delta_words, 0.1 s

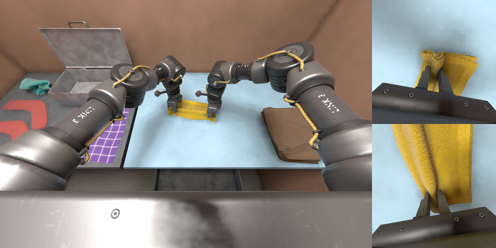R 141 632 477, 0 100 0, 19 0 98, 18. L -65 632 516, 1 100 1, 18 -1 98, 20. Base. Head 0 57. Camera 1504, 0 84 54, 100 0 0

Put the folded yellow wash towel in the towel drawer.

R right 2 down 4 away 4 tipaway 0 close 3 L down 4 away 4 tipnear 1 close 7 B500500500
